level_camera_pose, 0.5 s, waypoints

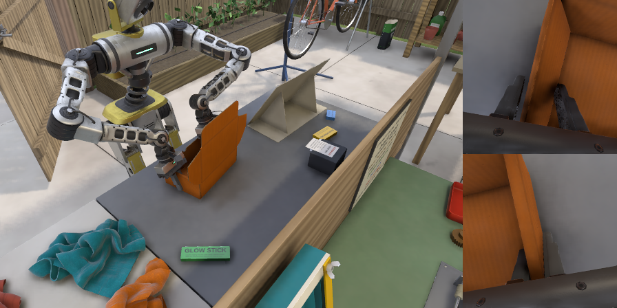R -185 838 817, 33 92 -21, -53 0 -85, 10. L -62 815 1023, 30 94 -19, -51 -1 -86, 41. Base. Camera 1659, 0 64 77, 100 0 0
R454709454533592479447500415010 L485704506530594481449499414041 B500500500

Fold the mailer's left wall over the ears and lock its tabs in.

R454712454534591478447500415010 L487708507535591479449500414018
